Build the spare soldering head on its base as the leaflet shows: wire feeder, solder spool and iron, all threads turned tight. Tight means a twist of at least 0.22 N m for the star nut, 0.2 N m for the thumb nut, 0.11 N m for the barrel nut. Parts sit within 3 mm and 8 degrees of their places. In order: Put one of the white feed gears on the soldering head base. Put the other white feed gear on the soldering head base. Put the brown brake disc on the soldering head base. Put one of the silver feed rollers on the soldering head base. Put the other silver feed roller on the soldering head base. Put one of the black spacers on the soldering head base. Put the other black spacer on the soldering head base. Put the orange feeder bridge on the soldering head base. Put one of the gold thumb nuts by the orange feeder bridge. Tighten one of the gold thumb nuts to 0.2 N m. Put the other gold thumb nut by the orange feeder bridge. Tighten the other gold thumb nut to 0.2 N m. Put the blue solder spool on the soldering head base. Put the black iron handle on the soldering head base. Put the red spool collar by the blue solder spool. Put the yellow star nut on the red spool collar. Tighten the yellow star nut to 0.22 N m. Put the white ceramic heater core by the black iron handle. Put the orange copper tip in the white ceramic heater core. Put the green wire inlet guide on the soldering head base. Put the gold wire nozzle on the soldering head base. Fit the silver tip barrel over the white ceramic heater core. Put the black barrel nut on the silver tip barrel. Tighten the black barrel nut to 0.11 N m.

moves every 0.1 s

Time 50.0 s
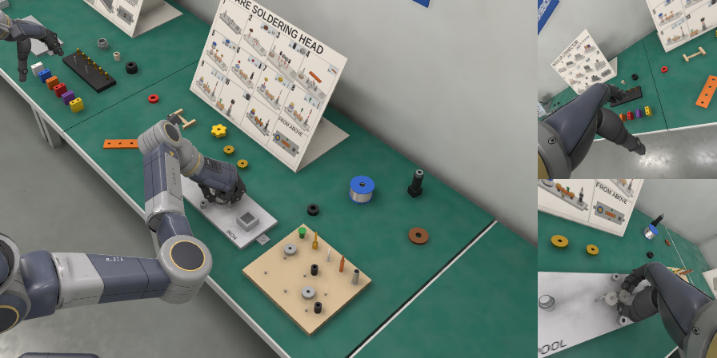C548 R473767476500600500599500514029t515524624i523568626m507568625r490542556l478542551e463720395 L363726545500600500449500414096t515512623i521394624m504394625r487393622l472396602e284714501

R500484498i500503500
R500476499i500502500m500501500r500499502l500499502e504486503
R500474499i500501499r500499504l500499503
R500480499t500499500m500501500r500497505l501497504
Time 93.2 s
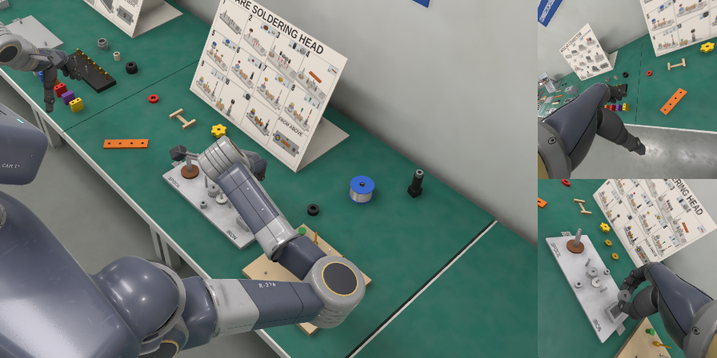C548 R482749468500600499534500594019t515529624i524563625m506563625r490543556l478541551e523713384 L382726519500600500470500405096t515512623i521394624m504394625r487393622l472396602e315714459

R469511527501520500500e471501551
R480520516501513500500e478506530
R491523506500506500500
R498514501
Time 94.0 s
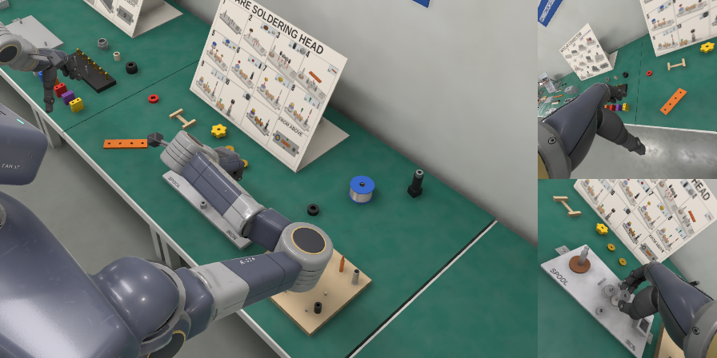C548 R472758477500600500553500585019t515529624i524563625m506563625r490543556l478541551e514716399 L382726519500600500470500405096t515512623i521394624m504394625r487393622l472396602e315714459

R501499497500500501500
hold
R501500498501500501500
R500501498
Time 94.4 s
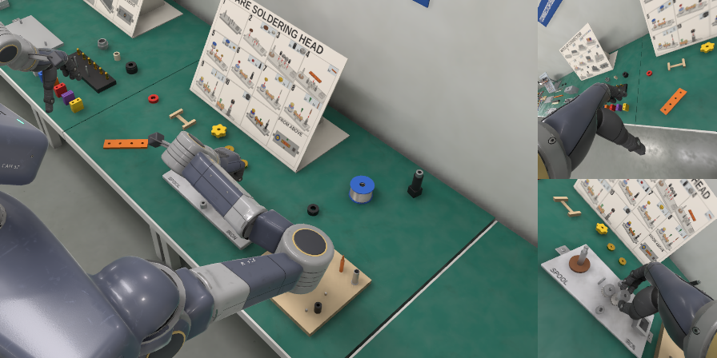C548 R472758477499600501553500585019t515529624i524563625m506563625r490543556l478541551e514716398 L382726519500600500470500405096t515512623i521394624m504394625r487393622l472396602e315714459

R500503498
R500504499
R501505499
R500505499
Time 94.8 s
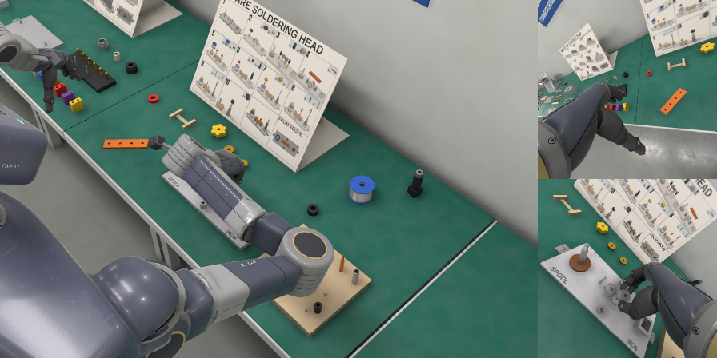C548 R472760477499600501553500585019t515529624i524563625m506563625r490543556l478541551e514717397 L382726519500600500470500405096t515512623i521394624m504394625r487393622l472396602e315714459

R500504499
R500504498
R500505498
R500505499
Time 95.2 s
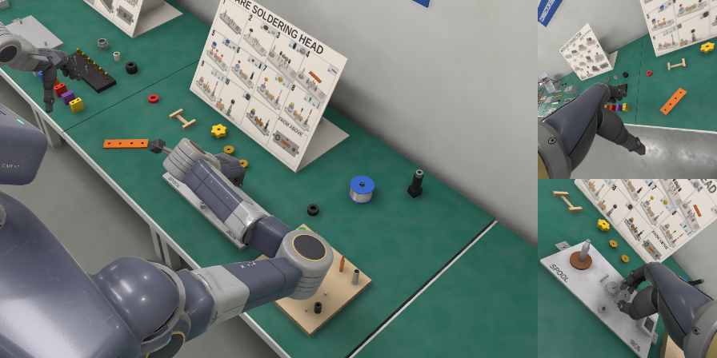C548 R472762476499600501553500585019t515529624i524563625m506563625r490543556l478541551e514719397 L382726519500600500470500405096t515512623i521394624m504394625r487393622l472396602e315714459

R501504499
R500504499t502513496i498492498
R500504499
R500504499
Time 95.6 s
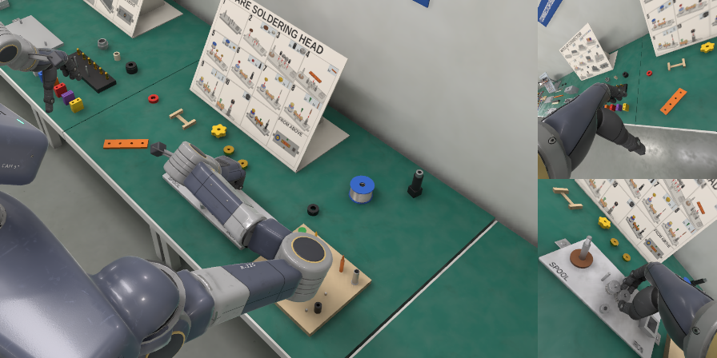C548 R472764477499600501553500585019t515529624i524563626m506563625r490543556l478541551e514720396 L382726519500600500470500405096t515512623i521394624m504394625r487393622l472396602e315714459

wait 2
R500500498t501510497i499494498m500496498
Rt500504499i499498499m500498499
Rt500499500i500501500m500501500
Rt500498500i500502500m500502500
Rt500497500i500503500m500503500
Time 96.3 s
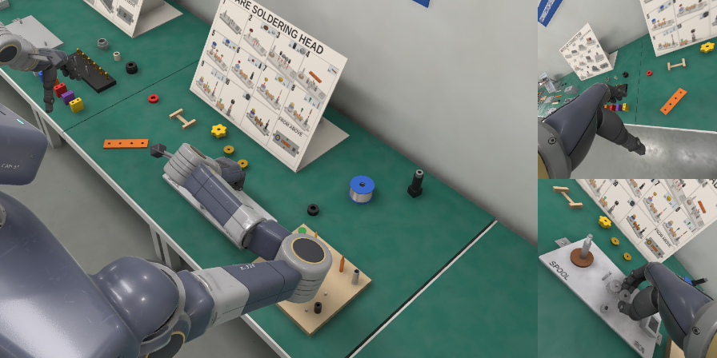C548 R472765476499600501553500585022t515527624i524564626m506565625r490543556l478541551e514720396 L382726519500600500470500405096t515512623i521394624m504394625r487393622l472396602e315714459

Rt500496500i500504500m500504500
Rt500497500
Rt500499500i500504500r500499504l500500502
Ri500502500m500501500l500499503
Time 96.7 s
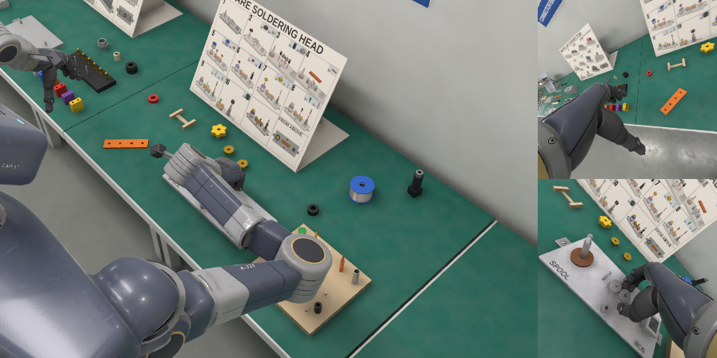C548 R472765476499600501553500585029t515524624i524568626m506568625r490543557l478541551e513720396 L382726519500600500470500405096t515512623i521394624m504394625r487393622l472396602e315714459

Rr500498507l501498506
R501498499
R501491499r499500503l500500503
R501481498r500500502l500500502e503489503
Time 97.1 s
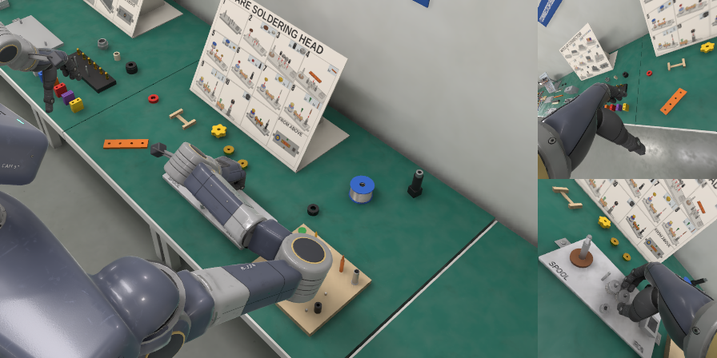C548 R473764477499600501553500585030t515525624i524569626m506569625r490541563l479540557e514720396 L382726519500600500470500405096t515512623i521394624m504394625r487393622l472396602e315714459

R505477492r500500502l500500502e507487498
R511479483
R519485472
R526492463r500499501e520500463
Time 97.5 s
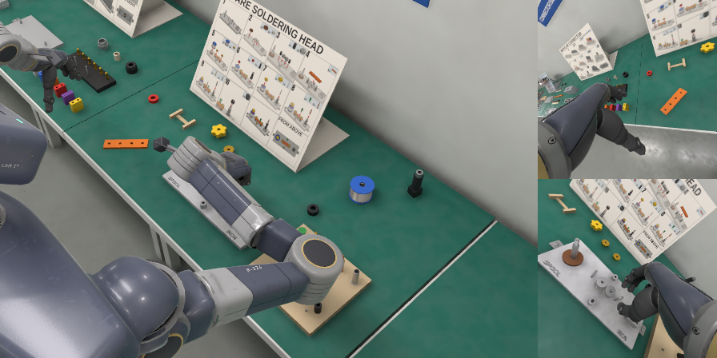C548 R477755470499600501553500585030t515525624i524569626m506569625r490541565l479540559e519716391 L382726520500600500470500405096t515512623i521394624m504394625r487393622l472396602e315714459

R531497456e521502452
R533499452e519504443
R534500450499500500500e514504437
R535501449e508502432
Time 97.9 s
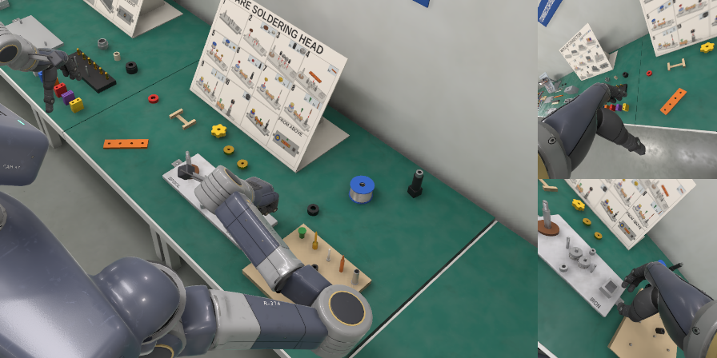C548 R492754449499600501553500585030t515525624i524569626m506569625r490540566l479540559e528718366 L382726519500600500470500405096t515512623i521394624m504394625r487393622l472396602e315714459

R535501449e501501429
R535501449e493499427
R535501450e485496426
R535501450499500499500
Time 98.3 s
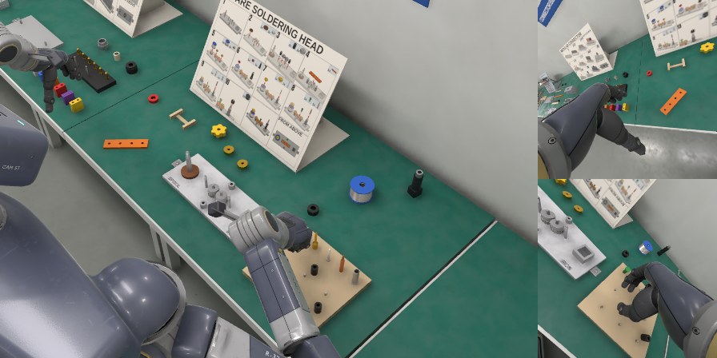C548 R508755427499600501553500585030t515525624i524569626m506569625r490540566l479540559e525717332 L382726519500600500470500405096t515512623i521394624m504394625r487393622l472396602e315714459

R534502452
R531504456
R524506466e473495460
R517508476e480497475
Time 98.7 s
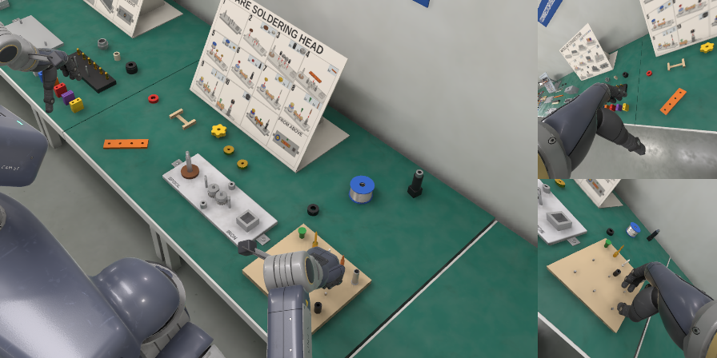C548 R522757409500600500553500585030t515525624i524569626m506569625r490540566l479540559e512715308 L382726519500600500470500405096t515512623i521394624m504394625r487393622l472396602e315714459

R509506487e489500488
R502502496e497500496
hold
hold
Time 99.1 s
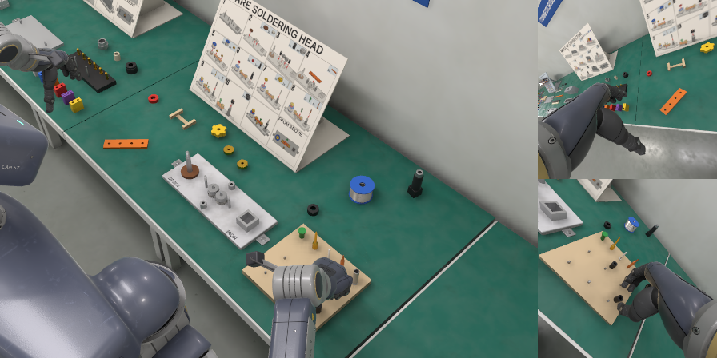C548 R524759406500600500553500585030t515525624i524569626m506569625r490540566l479540559e509715305 L382726519500600500470500405096t515512623i521394624m504394625r487393622l472396602e316714459

R499506499t500502500i500496499m501497500
R499512498t501502500i500498500m500499500
R500514498t501507499i499496499m500497499r500500498l500500499
R500513499t501500500i499500500m500499500r499500500l500499501
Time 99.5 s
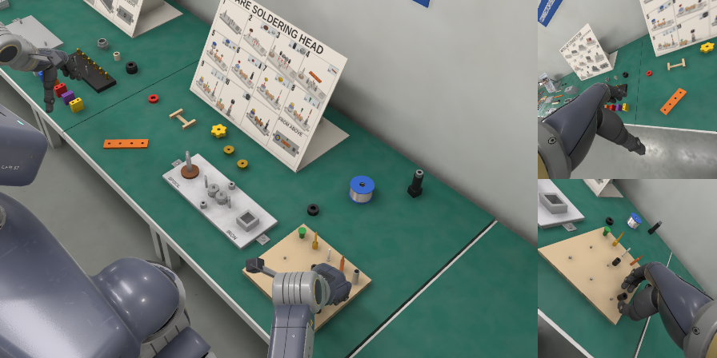C548 R524764405500600500553500585023t515528624i523566625m506567625r490540565l478540559e507718304 L382726519500600500470500405096t515512623i521394624m504394625r487393622l472396602e315714459

R500508499t500505499i500497499m500497499r500500499l501500500
Rt500499501i501499501m500499501r500500501l500500501
Rt500502500i500499500m500499500
Rt500499501m500500501
Rt500502500i500496500m500497500
